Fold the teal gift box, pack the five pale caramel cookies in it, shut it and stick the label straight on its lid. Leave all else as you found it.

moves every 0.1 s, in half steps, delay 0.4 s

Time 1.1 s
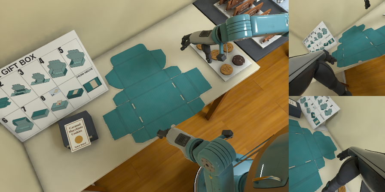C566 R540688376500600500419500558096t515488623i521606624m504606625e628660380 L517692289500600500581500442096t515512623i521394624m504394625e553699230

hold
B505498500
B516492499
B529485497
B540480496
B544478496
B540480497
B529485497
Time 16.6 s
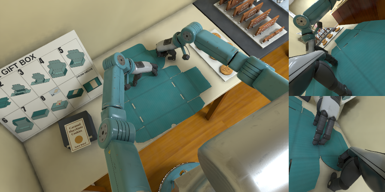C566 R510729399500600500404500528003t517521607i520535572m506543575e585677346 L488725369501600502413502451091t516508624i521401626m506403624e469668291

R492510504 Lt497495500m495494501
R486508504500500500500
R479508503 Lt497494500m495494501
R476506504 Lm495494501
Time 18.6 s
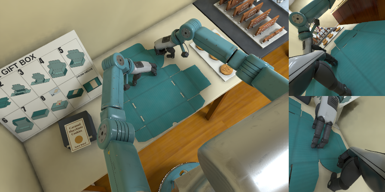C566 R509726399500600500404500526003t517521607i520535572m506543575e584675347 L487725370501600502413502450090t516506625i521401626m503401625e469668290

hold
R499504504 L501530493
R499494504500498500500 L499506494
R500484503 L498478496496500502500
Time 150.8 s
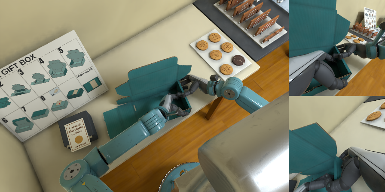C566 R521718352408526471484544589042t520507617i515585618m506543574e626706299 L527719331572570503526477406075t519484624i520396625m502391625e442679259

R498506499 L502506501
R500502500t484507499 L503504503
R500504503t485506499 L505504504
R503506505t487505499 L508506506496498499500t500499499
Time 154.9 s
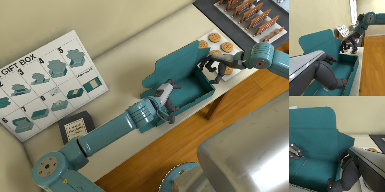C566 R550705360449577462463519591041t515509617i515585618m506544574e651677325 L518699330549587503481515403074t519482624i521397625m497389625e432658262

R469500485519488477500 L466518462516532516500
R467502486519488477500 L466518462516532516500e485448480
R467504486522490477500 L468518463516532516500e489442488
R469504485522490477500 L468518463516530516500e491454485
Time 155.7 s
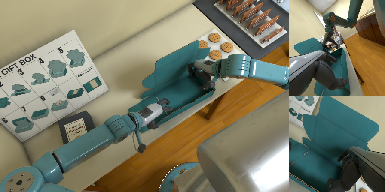C566 R539705354484598486453505588041t515508617i515585618m506544574e629684337 L503707314530595508435527429074t519482624i521397625m497389625e423641250

R490502497 L490506487505512504500e497510482
R497500500
hold
hold
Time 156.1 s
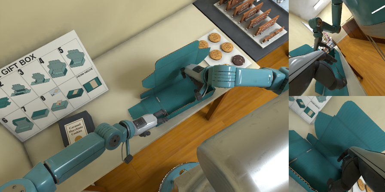C566 R534706352497600498448501585041t515508617i515585618m506544574e616685340 L497710308523596513421526444074t519482624i521397625m497389625e422639243

hold
Rt501498502i500503502m500499504
Rt502492506i502510506m499502521
Rt501486507i504514507m498523542
Rt499484504i506515503m498555544
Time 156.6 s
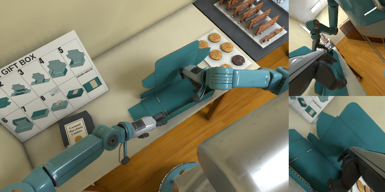C566 R533706351500600500447500585041t515508617i515585618m506544574e614685341 L496711306522597514418526449074t519482624i521397625m497389625e421641240

Rt500489501i504507501m499553527
Rt499494499i502505499m500535508
Rm500517499
Rm500509499
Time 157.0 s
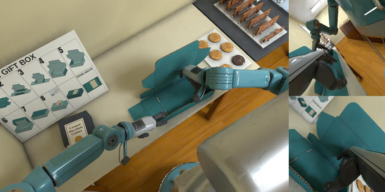C566 R533706351500600500447500585065t516497624i518599625m505555609e614685341 L496711306522597514418526449074t519482624i521397625m497389625e421641240

hold
Rm500502500 Lt500502501m500504501
Lt499510502i498499500m503525499
Lt498521501i496498499m507553482
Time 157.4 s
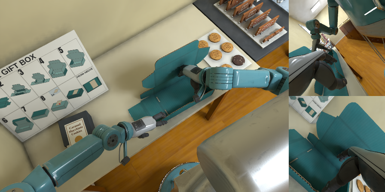C566 R533706351500600500447500585096t515489623i521604625m504601626e614685341 L496711306522597514418526449074t519482624i521397625m497389625e421641240

Lt497525499i495498499m508558457
Lt497520498m506537453
hold
hold
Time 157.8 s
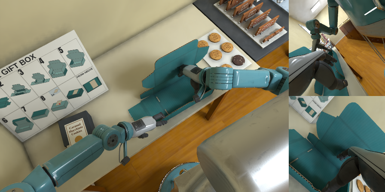C566 R533706351500600500447500585096t515488623i521604625m504606625e614685341 L496711306522597514418526449071t518488625i520397625m499407625e421641240

hold
R503500503t500506501i500499500m500498500 L502506501t500495501i499502500m500500499
R509502505t500511501i500493500m500492500 L503510503t500489501i499507501
R511504506t500515501i500489500m500488500 L503510503t500486500i500512501
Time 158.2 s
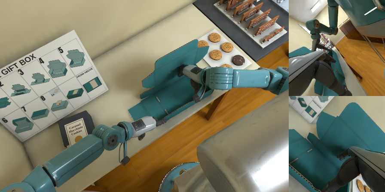C566 R533706351500600500447500585096t515488623i521604625m504606625e614685341 L496711306522597514418526449071t515511623i516395624m506456576e421641240

R511502506501502498500t500506500i501491499m500488500 L504510501t500488497i500514496
R511502506t500505500i501497500m500495500 L503512500t500489491i500513491
R509502508500502500500i500497500m500495500 L502512501t501487484i501512484
R509502508t500507500i500496500m500499500 L503510503i501511487
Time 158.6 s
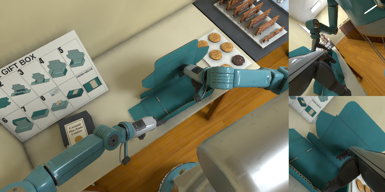C566 R534706352499600500447500585088t515497624i521598626m504601625e615685340 L496712306522597514418526449061t515504624i515400625m506456575e421641241

R508506506500502500500t500501500i500499500m500498500 L504510501t500490491i501510492
R503520505i500499500m500498500 L504510501500502500500t500494497i500504500m500500499
R499538507 L504510501t499501499i500502499m500501500
R499552504 L504510501t500498499i500501499
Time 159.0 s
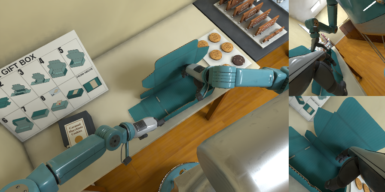C566 R536707353500600500448500586073t515504624i521591625m504592625e617685340 L497714307522597514418526449034t516487612i516420612m506456575e422642242

R499560502 L504512501t500494498i501508496m500500499
R500560500 L503512500t501499500i500501500m500499500
R500556500 L502510501t500499500i500502500
R500546500e509506489 L503510503t500501500i499497501
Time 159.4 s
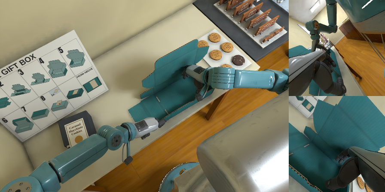C566 R537712355500600500449500586070t515505624i521589625m504590625e619686339 L498716307522597513418526450025t516482607i516427608m506457574e422644244

R500536500 L504510501
R503534497i500501500 L503512503
Rt501503501 L502512504
Rm501502501 L503510505500502500500
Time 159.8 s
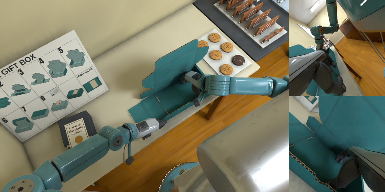C566 R536724355500600501449499586071t515504624i521589625m504589625e622689334 L499719307522597513418526450021t516478606i517430607m506456574e423645245

L503510505
Rt501504501 L502510504
Rm501503501 L502510504
hold
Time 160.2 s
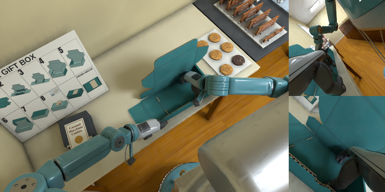C566 R536724355499600501449499586071t514502624i521589625m504588625e622689335 L500721307522597513418526450022t516478606i517428607m506456574e423646246

Rt502505500 L500502503
hold
Rm501504502
Rt502506501
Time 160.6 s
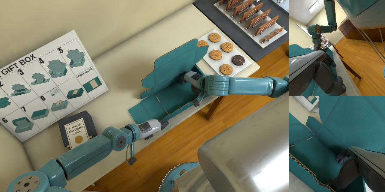C566 R536724355499600500449499586071t514502624i521589625m504588625e622689335 L500723307522597514417526450022t516478606i517428607m506456574e424648248

hold
L498502506
Rt503507501m502504502
Rm502505502
hold
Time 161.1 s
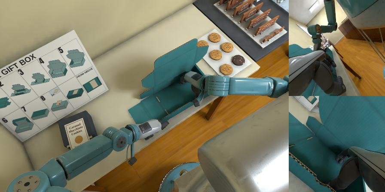C566 R536724355499600501449499586072t514502624i521589625m504588625e622689335 L500723307522597514417526450022t516478606i517428607m506456574e424648248

Rt503508501 L497500503
Rm501505502
B500499500
R498534496t503508501m501505502 L496502502 B500498501
R497536495t502509501 L492502501 B499496501
R492536494m501506502 L489502501 B499495501
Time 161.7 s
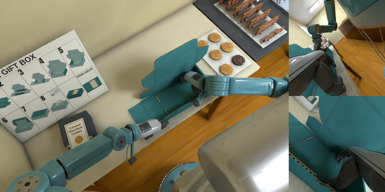C566 R536724355499600501449499586071t515503624i521590625m504589625e622689335 L500723308522597514417526450022t516478606i517428607m506456574e424648248

R491536492 L486502501 B498493501
R488536493498500499500 L482502500 B498491502
R485536493t503509501m501506502 L480500499499502502500 B498489502
R482536490 L478500498 B498488502
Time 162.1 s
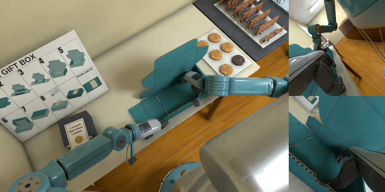C566 R536724355499600501449499586071t515503624i521590625m504588625e622689335 L500723307522596514417526450022t516478606i517428607m506456574e425649247

R482536490498502499500t502510501 L476502498 B497487502
R479536491 L473502498 B497487503
R479536491t502510500m501506501 L473502498500502500500 B497486503
R478536489t501505500i500498500m500501500 L471502497 B497485503
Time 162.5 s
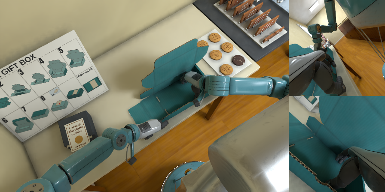C566 R536724355499600501449499586071t515503625i521590625m504589625e622690336 L500723308522597514417526450022t516478606i517428607m506456574e428650243

R476536491498502499500t500507500i500495500m500498500 L471502497498502499500 B497485503
R476536491t500509500i500494500m500497500 L471502497 B497485503
R478534489t501508500i500497500 L473502496 B497485503
R480534489t501507501m500499501 L473502496 B497485503
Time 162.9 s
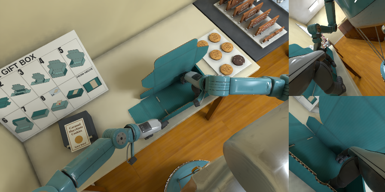C566 R536724355499600501449499586071t515504625i521590625m504589625e621692338 L500723308522597514417526450022t516478606i517428607m506456574e433651239

R482534490500500497500t501506501i500499501m500500501 L474502497500502500500 B497486502
R482534490500502497500i500500501 L476502498 B497487502
R486534491t500505500e487506494 L477502497 B497489502
R489534491i500501500 L478502498 B498490502
